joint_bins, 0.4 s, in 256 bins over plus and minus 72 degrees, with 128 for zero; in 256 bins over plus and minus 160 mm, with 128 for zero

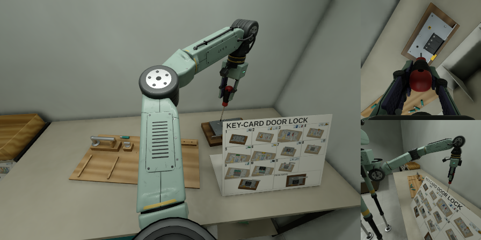R joints -7 112 86 64 -108 -103 -8, 765 -275 1019, 0 1 -100, -79 -62 -1, 30. Torso joints 618. Base. Camera 239 -9 1355, 74 -8 -66, -10 -99 0

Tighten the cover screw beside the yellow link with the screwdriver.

135 131 137 117 123 130 54 45 128 128 128 128
